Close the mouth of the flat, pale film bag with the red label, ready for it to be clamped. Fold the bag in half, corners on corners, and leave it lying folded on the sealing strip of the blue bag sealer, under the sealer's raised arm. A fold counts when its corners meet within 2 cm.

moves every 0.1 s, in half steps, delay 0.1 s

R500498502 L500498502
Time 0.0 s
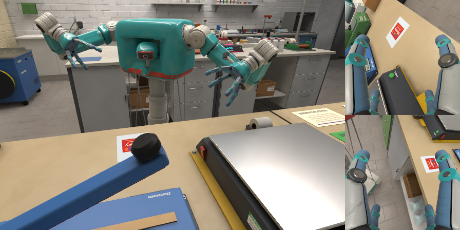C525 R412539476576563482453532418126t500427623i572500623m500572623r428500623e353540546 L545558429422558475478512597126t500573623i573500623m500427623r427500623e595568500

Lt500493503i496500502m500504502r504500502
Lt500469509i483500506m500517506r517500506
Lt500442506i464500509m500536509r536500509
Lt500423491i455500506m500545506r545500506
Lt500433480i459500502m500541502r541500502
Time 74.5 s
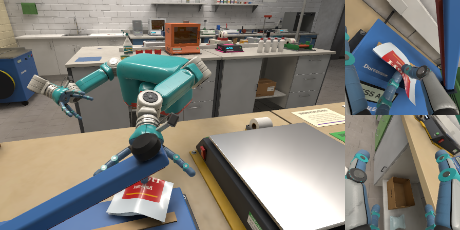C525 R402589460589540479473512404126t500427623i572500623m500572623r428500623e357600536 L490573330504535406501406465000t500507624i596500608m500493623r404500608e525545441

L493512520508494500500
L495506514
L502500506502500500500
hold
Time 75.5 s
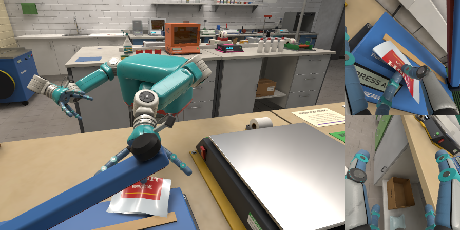C525 R402589460589540479473512404126t500427623i572500623m500572623r428500623e357600536 L489576333507540408503408461000t500507624i596500608m500493623r404500608e525544442

L507498480
L507498480
L505496482498500500500
L507498482
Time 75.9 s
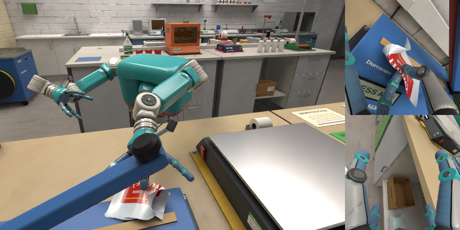C525 R402589460589540479473512404126t500427623i572500623m500572623r428500623e357600536 L490576328507539408503408461000t500507624i596500608m500493623r404500608e521548441

hold
hold
hold
hold
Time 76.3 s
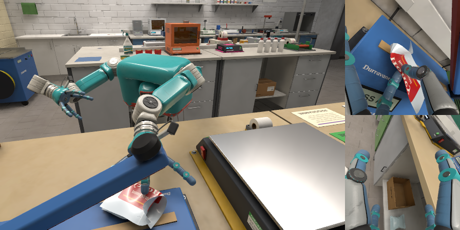C525 R402589460589540479473512404126t500427623i572500623m500572623r428500623e357600536 L490576326507538408503408462000t500507624i596500608m500493623r404500608e519551440

hold
hold
hold
hold
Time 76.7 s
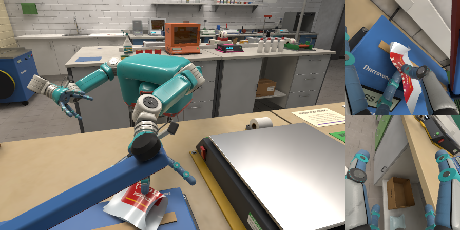C525 R402589460589540479473512404126t500427623i572500623m500572623r428500623e357600536 L490576326507538408502408462000t500507624i596500608m500493623r404500608e519551440

hold
hold
hold
hold
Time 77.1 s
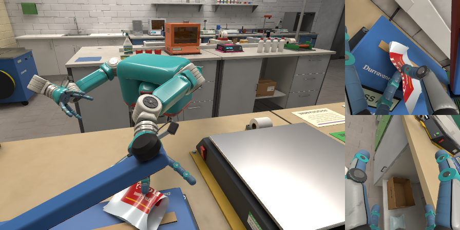C525 R402589460589540479473512404126t500427623i572500623m500572623r428500623e357600536 L490576326507538408502408462000t500507624i596500608m500493623r404500608e519551440

hold
hold
hold
hold
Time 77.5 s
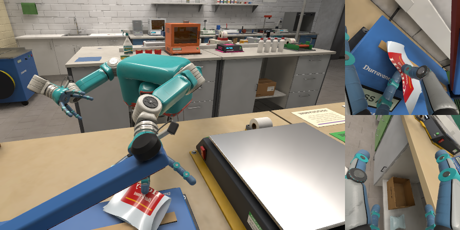C525 R402589460589540479473512404126t500427623i572500623m500572623r428500623e357600536 L490576326507538408503408462000t500507624i596500608m500493623r404500608e519551440

hold
L502494502498500502500
L504482504494502500500
L506470508492506500500
